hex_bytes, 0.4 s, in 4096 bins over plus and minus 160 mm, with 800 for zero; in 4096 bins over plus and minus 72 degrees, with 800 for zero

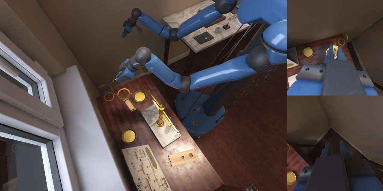R -215 798 1036, -56 82 11, 18 0 98, 33. L -181 658 479, -67 74 -2, -2 1 100, 15. Base. Camera 1054, -6 88 48, 100 6 0

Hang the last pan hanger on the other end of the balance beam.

800800800800800800A4E800800800800800800FEE72284C942
